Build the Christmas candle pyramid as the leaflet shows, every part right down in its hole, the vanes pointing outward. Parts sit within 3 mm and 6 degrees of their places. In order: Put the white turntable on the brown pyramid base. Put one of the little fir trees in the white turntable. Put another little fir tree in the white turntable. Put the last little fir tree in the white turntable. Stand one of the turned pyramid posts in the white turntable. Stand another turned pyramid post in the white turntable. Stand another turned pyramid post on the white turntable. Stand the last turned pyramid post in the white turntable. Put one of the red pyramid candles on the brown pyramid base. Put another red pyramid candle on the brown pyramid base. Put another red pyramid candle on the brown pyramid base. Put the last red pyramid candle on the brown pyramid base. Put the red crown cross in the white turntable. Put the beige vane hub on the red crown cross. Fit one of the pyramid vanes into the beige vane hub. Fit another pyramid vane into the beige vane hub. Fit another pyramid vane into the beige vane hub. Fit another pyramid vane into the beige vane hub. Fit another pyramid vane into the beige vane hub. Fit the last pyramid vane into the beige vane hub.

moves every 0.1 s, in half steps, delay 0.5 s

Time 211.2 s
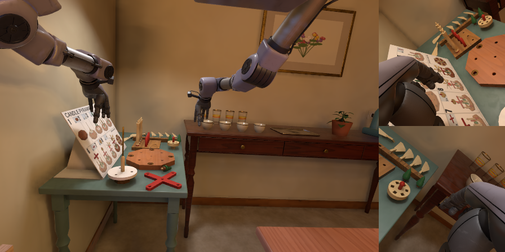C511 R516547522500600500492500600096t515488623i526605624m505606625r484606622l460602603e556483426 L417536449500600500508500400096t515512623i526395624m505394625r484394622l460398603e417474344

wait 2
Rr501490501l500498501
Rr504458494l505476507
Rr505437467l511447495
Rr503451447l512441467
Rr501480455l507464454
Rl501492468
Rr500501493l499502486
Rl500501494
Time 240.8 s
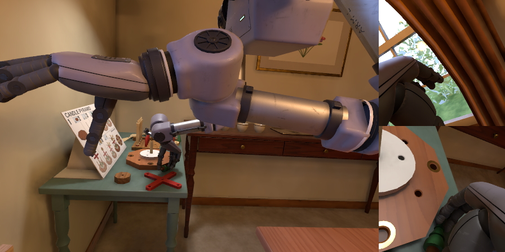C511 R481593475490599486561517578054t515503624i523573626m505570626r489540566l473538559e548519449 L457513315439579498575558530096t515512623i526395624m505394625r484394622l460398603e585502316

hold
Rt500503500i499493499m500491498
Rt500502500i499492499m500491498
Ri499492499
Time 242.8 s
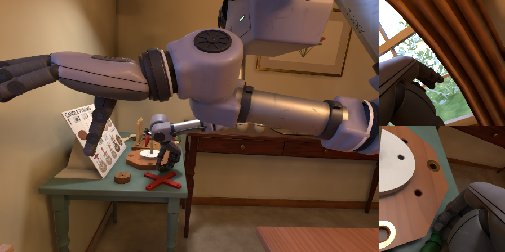C511 R482593475489599487563517576052t516492623i522561627m505558628r489540563l473538556e549519450 L457513315439579498575558530096t515512623i526395624m505394625r484394622l460398603e585502315

hold
hold
Rr500501499l500501498
hold
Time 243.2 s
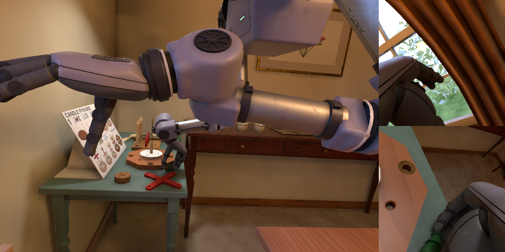C511 R490593477486598489577517561052t516492623i522561627m505558628r489540559l473538554e554518453 L458513315439579498576558530096t515512623i526395624m505394625r484394622l460398603e585502315

Rt499515502i499494498m500495497r500501500l500501500
Rt499513502i501509500m500512499r500499504l500499504
Rt499511501i502524499m500528498r500500507l500499506
R500500500t500508501m500524499r500500507l500500506
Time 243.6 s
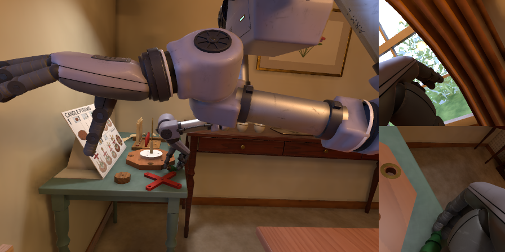C511 R492593478486598490581517556052t516492623i522561627m505558628r488542557l472539551e554518454 L457513315439579498575558530096t515512623i526395624m505394625r484394622l460398603e585502316

Rt500505500i502519498m500520498r500499505l500499504
Rt500501500i501510499m500510499r500498503l500499503
Rm500505499
Ri500501500
R500490500
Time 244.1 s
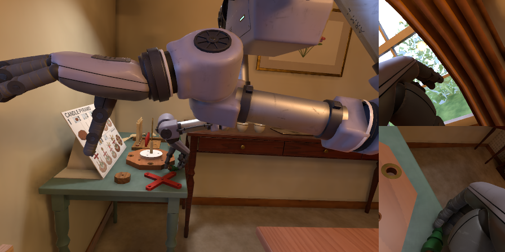C511 R491593478486598490581517556061t515501625i523578627m505578627r488542562l473538556e554518454 L457513315439579498575558530096t515512623i526395624m505394625r484394622l460398603e585502316

R501476502
R504464502
R504460502
R501470502
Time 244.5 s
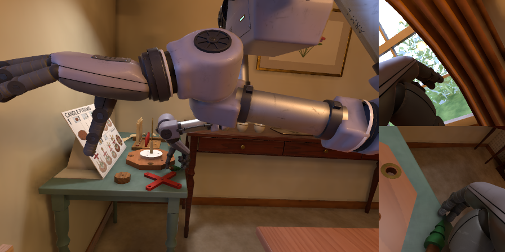C511 R491593478486598490581517556073t515503625i525591626m505591625r489540566l473538560e554518454 L457513315439579498575558530096t515512623i526395624m505394625r484394622l460398603e585502316

R500486500
hold
R500500500
Rt500499500i500501500m500499500
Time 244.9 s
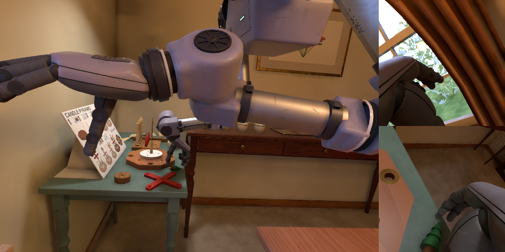C511 R492586478486598490581517556073t515503625i524591626m505591625r489540566l473538560e556518454 L458513315439579498576558530096t515512623i526395624m505394625r484394622l460398603e585502316

R500498516t500502500i500497500m500496501
R502494539t500506500i499494500m500493501
R505490568t500510500i499491500m500490500
R506488589t500510500i499490500m500489500
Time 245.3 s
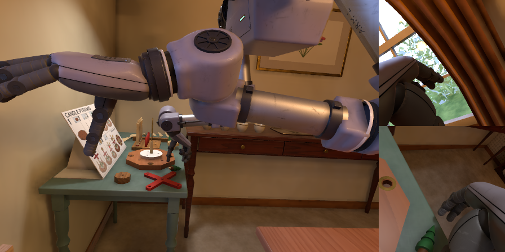C511 R492585478486598490581517556073t515503625i524591626m505591625r489540566l473538560e557518454 L458513315439579498576558530096t515512623i526395624m505394625r484394622l460398603e585502316

R505488600t500510500i499489500m500489500
R504486606500498497500t500510500i499489500m500495500
R507486609502496496500t500509500i500495500m500495500
R507484609505492493500t500503500i500496500m500496500
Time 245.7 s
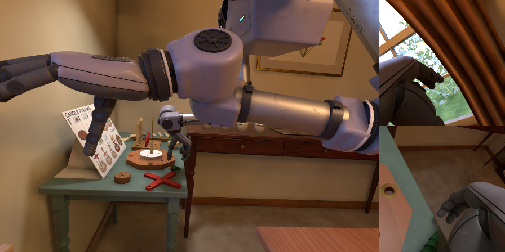C511 R493584486486598490581517556061t515508625i524585626m505584626r489540566l473538560e558517462 L457513314439579498576558530096t515512623i526395624m505394625r484394622l460398603e585502315

R504486606507490492500t500503500
R503486604507488492500t500504499i500496499m500497499l500500499
R501486608508488491500t500502500i500499500m500499500
R498486611508488491500
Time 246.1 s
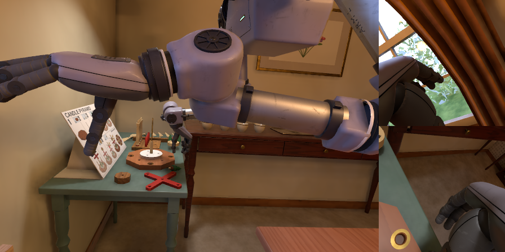C511 R494581507487599490580516558037t515521625i523572626m505574626r489540566l473538560e558513485 L457513315439579499576558530096t515512623i526395624m505394625r484394622l460398603e585502315

R493486607507488492500i500501500
R491486606508488494500l500500501
R490488607509490493500
R486490605509490493500
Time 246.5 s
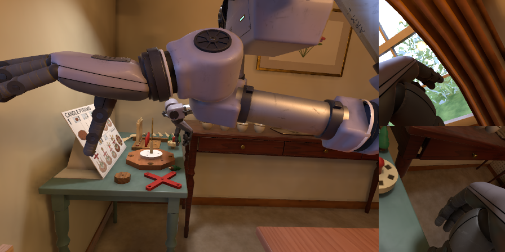C511 R495578530494600494576508564030t515525624i522569625m505570625r489540566l473538559e556505503 L458513315439579499576558530096t515512623i526395624m505394625r484394622l460398603e585502315

R482490603508488494500
R483490608508488494500
R485492598509492495500
R486496582506496498500
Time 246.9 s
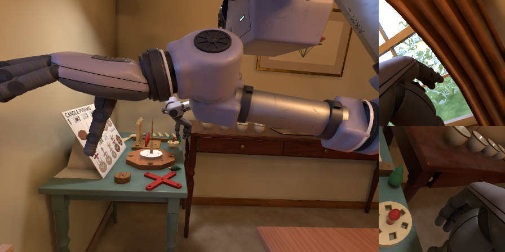C511 R494576553500600499571501571031t515524625i523570625m505570626r489540566l473538560e550498514 L458513315439579498576558530096t515512623i526395624m505394625r484394622l460398603e585502315

R488504563
R492514539
R497516515
hold
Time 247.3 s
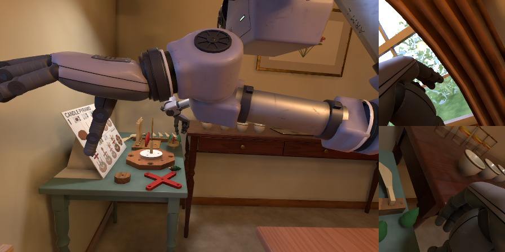C511 R490573575504600504565494575031t515524625i523570625m505570626r489540566l473538560e539496517 L457513315439579498575558530096t515512623i526395624m505394625r484394622l460398603e585502315

R500504500
hold
hold
R497508500500498500500
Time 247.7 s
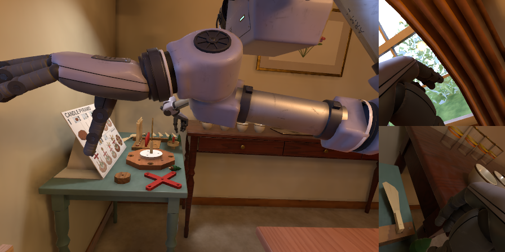C511 R489575585504600505565493576031t515524625i523570625m505570626r489540566l473538560e530497516 L457513315439579498575558530096t515512623i526395624m505394625r484394622l460398603e585502316

R498520501
R500530503
R501536502
R500532500
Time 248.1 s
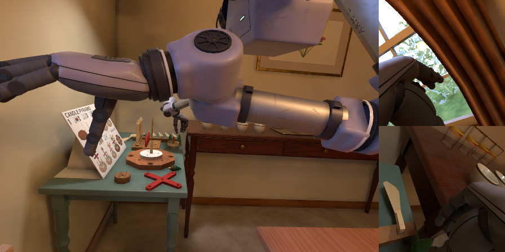C511 R489576585504600505565493576031t515524625i523570625m505570626r489540566l473538560e530497516 L457513315439579498575558530096t515512623i526395624m505394625r484394622l460398603e585502316

R500526500
R500518500
hold
R500500500502500499500
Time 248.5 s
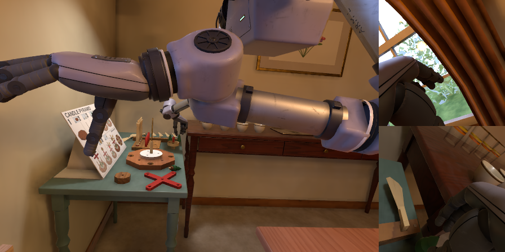C511 R489581586504600505564493576031t515524625i523570625m505570626r489540566l473538560e525499512 L457513315439579498575558530096t515512623i526395624m505394625r484394622l460398603e585502316

hold
R500500500t500502499m500499499
Rt500505500i500497500m500495500
Rt500505500i500496500m500495500
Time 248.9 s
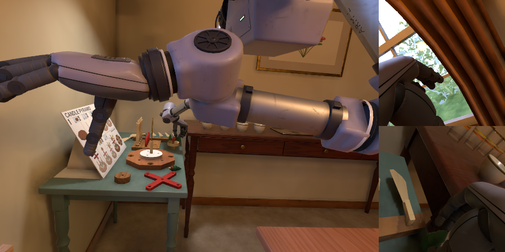C511 R489585586504600505564493576031t515524625i523570625m505570626r489540566l473538560e520500510 L457513315439579498575558530096t515512623i526395624m505394625r484394622l460398603e585502316

Rt500504500i500496500m500495500
Rt500505500i500495500m500494500
Ri500495500m500495500
Rt500504500i500495500m500495500
Rt500505500i500495500m500494500
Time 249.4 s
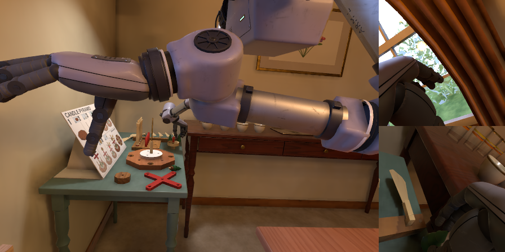C511 R489585586505600506564492576026t515527624i522568625m505567625r489540566l473538560e520500510 L457513315439579498575558530096t515512623i526395624m505394625r484394622l460398603e585502316

Rt500500499i500495500m500499500
Rt500500499i500495500
Rt500507498i500499499m500496498l500500499
Rt501512498i500498499m500494498r500500498l500500498
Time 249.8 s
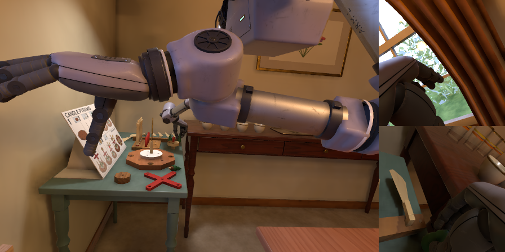C511 R489585586505600506564492576014t515532625i522562625m505560626r489540566l473538560e520500510 L457513315439579498575558530096t515512623i526395624m505394625r484394622l460398603e585502316

Rt501511498m500495498r500500497l500500497
R500492497500498500500i500496499m500494498r500500497
R501480492500496500500t501510497i500495498m500493497r500500497l500500498
R502464476500490500500m500492497r500500497l500500498
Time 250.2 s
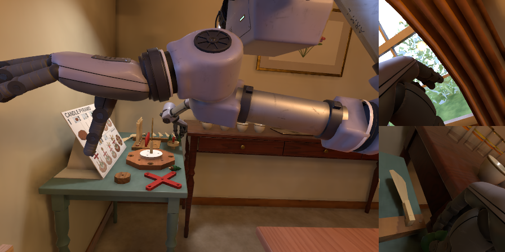C511 R489585586505600506564492576012t515531624i521558626m505559626r489540566l473538560e520500510 L457513315439579498575558530096t515512623i526395624m505394625r484394622l460398603e585502316

R503454455500484500500t501511496m500492496r500500497l500500498
R504450431499476498500t501512496i500495498r500500497l500500498
R503446414497472500500t501514496m500491496r500501497l500501498
R499444402496468498500l500501498
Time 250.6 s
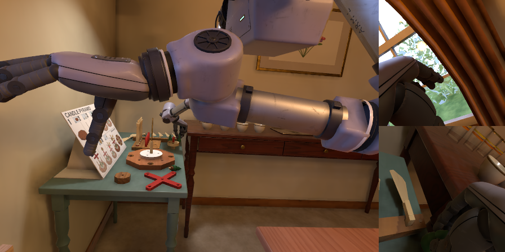C511 R489584585505600506563492577010t515534625i521559626m505559626r489540563l473538557e524500511 L457513315439579498575558530096t515512623i526395624m505394625r484394622l460398603e585502315

R498448397496468498500r500501498l500501498
R490462393496468498500r500501499l500501498
R482476392498468497500
R472494390499468498500t501513496i500494498m500490495r500502499l500501499
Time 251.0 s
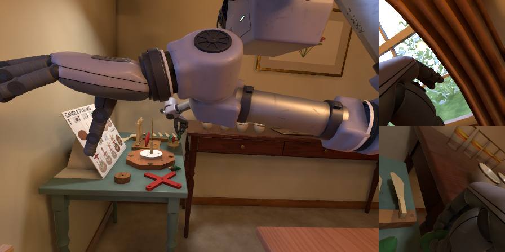C511 R489574574504600507553492585010t515534624i521558625m505559626r489540559l473538554e545496517 L457513315439579498576558530096t515512623i526395624m505394625r484394622l460398603e585502315

R463508392499468498500
R457516394499468498500
R453518397499468498500
R450518397499468498500
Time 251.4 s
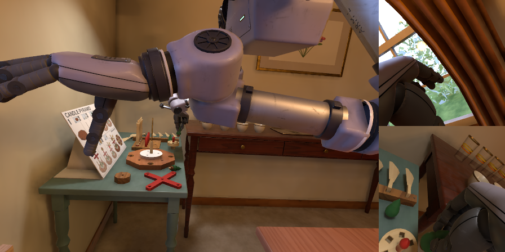C511 R488564553504600507532492594009t515535625i521559625m505559626r488542557l472539552e557495516 L458513315439579498576558530096t515512623i526395624m505394625r484394622l460398603e585502316

R450516400499470498500
R452514406500474500500
R458512421500480500500
R470514442500488500500
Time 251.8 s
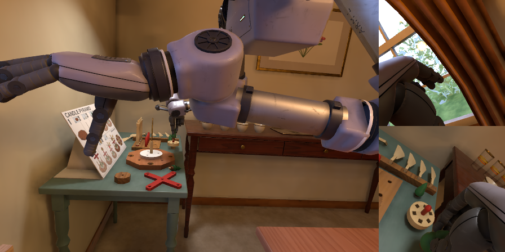C511 R480566531504600507509492599009t515535625i521559625m505559626r488543556l472540551e557509494 L458513315439579498575558530096t515512623i526395624m505394625r484394622l460398603e585503316

R483520468
R493518485
R499510496
R500502500498500501500
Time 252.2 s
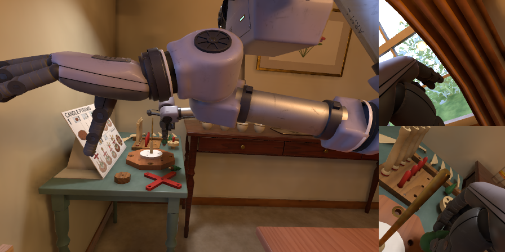C511 R470569510504600508489492599009t515535625i521559625m505559626r488543556l472540551e552517472 L457513314439579498575559530096t515512623i526395624m505394625r484394622l460398603e585503316

hold
hold
R500502500
R502506499
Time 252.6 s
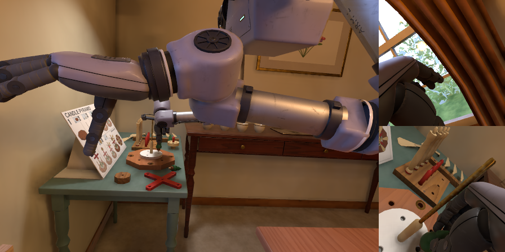C511 R467572504504600508485492599009t515535625i521559625m505559626r488543556l472540551e550518467 L457513315439579498575558530096t515512623i526395624m505394625r484394622l460398603e585502316

R502510499503500500500
R502510499
R500510500
R500510500
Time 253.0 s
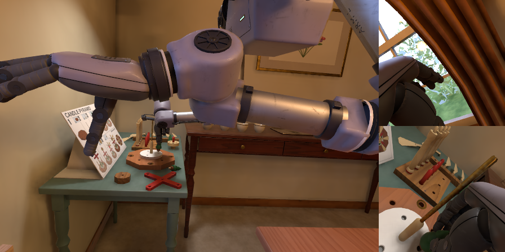C511 R467572504503600508485493599009t515535625i521559625m505559626r488543556l472540551e550518467 L458513315439579498575558530096t515512623i526395624m505394625r484394622l460398603e585502316

R500510500
R500510500
hold
hold
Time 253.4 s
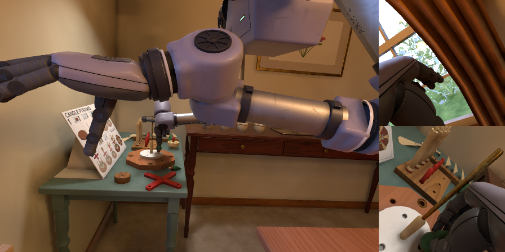C511 R467574504503600509485492599009t515535625i521559625m505559626r488543556l472540551e550519467 L458513315439579498576558530096t515512623i526395624m505394625r484394622l460398603e585502316

Rt501512496i500495499
R500502500t501506499i500498500m500495498
Rt500499500i500500499m500501500
Ri500501500
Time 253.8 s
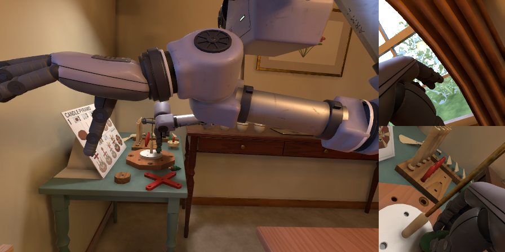C511 R467576504503600509485492599009t515535625i521559625m505559626r488543556l472540551e550519466 L457513315439579498575558530096t515512623i526395624m505394625r484394622l460398603e585502316

Ri500501500m500501500
Rt500499500i500501500m500501500
Ri500501500m500502500
Rt500495500i501506500m500506500r500499501l500500501
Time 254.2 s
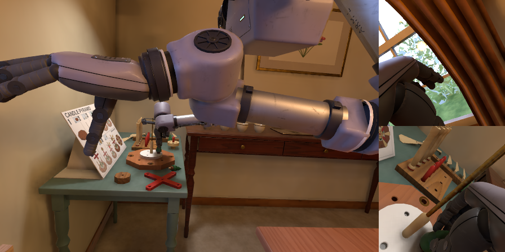C511 R467576504503600509485492599010t515534625i521559625m505559626r488543556l472540551e550519466 L457513315439579498575558530096t515512623i526395624m505394625r484394622l460398603e585502316

Rt500491499i501509500m500509499r500498505l500499504
Rt500492500i501508500r500497506l501498505
Ri500504500r500498506l501498506
Rt500499500r500499505
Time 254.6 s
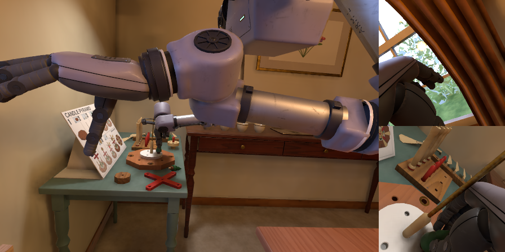C511 R467576504503600509485492599013t515532625i522561625m505561626r488543556l472540551e550519466 L457513315439579498575558530096t515512623i526395624m505394625r484394622l460398603e585502316

Rr500500504l500500503
R500486500
R500468500
R502460506500498500500
